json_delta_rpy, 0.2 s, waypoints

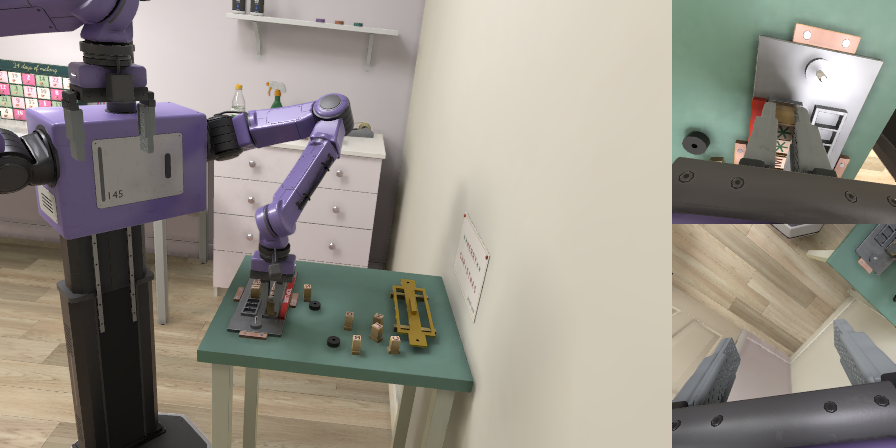R 392 -163 452, 0 0 -100, 0 100 0, 94. L 381 177 44, 0 0 -100, -75 -67 0, 18. Base. Camera 1153 -476 666, -63 68 -38, 71 70 10

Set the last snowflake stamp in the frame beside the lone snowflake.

{"right": {"position": {"x": -0.8, "y": 0.0, "z": -0.6}}, "left": {"position": {"x": 0.0, "y": 0.0, "z": -6.0}, "rotation": {"roll": -0.1, "pitch": -0.1, "yaw": 0.0}, "grip": 0.33}}
